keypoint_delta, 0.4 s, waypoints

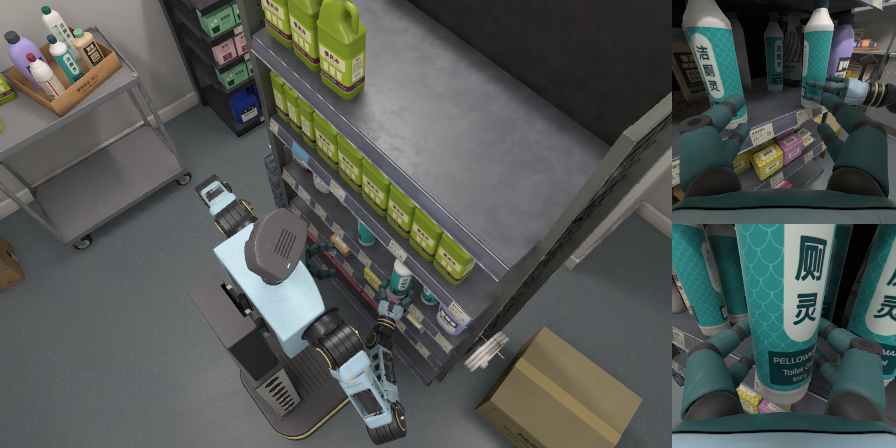R 170 1586 623, 36 0 93, 93 0 -36, 56, tips 19 -36 130, 19 36 131, -19 35 131, -19 -36 131. L -62 1548 698, 100 1 5, 5 0 -100, 81, tips 19 48 131, 19 -48 131, -19 -48 131, -19 48 131. Base. Camera 1655, -3 88 48, 100 3 0

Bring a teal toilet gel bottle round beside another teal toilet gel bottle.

R492499581631501448567500408t500524494i500462488m500464488r500535489 L481501497515500568457500566t500501500i500500500m500500500r500500500 B500500500
